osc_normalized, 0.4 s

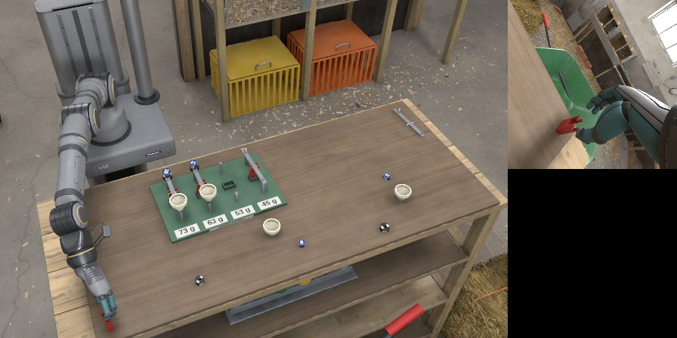R 726 -129 95, 14 -14 -98, 96 26 10, 38, tips 13 14 104, 20 64 105, 5 64 105. Base. Camera 1419 -42 1160, -65 26 -72, 38 93 -1

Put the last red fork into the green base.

[-0.003, -0.004, -0.003, 0.000, 0.000, 0.000, 0.06, 0.000, 0.000, 0.000, 0.000, 0.000, 0.000, 0.000, 0.000, 0.000, 0.000, 0.000, 0.000]
